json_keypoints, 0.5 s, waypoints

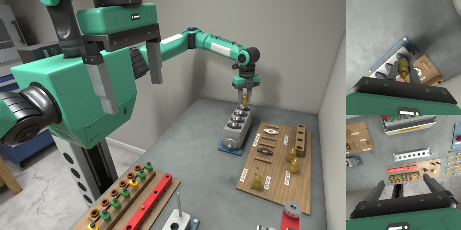R 465 -186 474, 0 0 -100, 0 -100 0, 110. L 521 475 156, 0 0 -100, 80 60 0, 28. Base. Camera 674 -411 592, -47 73 -50, 87 49 -9
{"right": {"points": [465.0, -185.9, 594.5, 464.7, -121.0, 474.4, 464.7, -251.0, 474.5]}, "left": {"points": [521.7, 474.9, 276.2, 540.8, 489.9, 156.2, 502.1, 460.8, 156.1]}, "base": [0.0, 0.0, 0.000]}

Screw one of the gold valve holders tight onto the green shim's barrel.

{"right": {"points": [464.9, -186.2, 594.4, 464.8, -121.1, 474.5, 464.8, -251.1, 474.4]}, "left": {"points": [521.7, 475.3, 268.5, 537.2, 487.6, 148.5, 505.6, 463.8, 148.5]}, "base": [0.2, -0.2, 0.000]}
